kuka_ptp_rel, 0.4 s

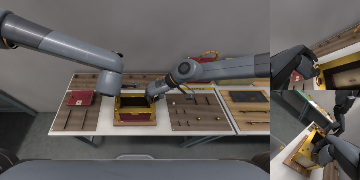R joints 96 78 -122 121 -43 27 107, 393 -88 926, 0 1 -100, 0 100 1, 0, tips 16 37 123, 24 55 125, 6 52 123, -14 42 57. L joints 106 58 -107 128 -121 71 -64, 437 88 942, 0 -2 -100, -96 -28 0, 24, tips 17 -27 123, 25 -68 124, 6 -67 124, -13 -40 63. Torso joints 661. Base. Head 0 55. Camera 122 0 1405, 57 0 -82, 0 -100 0

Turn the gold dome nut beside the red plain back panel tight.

R: PTP_REL {A1 0.07, A2 -0.04, A3 -0.02, A4 0.01, A5 -0.02, A6 0.00, A7 0.09}
R: GRIP(0.2)
L: PTP_REL {A1 -3.21, A2 -13.28, A3 2.17, A4 -16.71, A5 19.53, A6 17.57, A7 30.15}
L: GRIP(24.0)
L: SET_ring({ring_x 0.3, ring_y -0.4, ring_z 1.1})
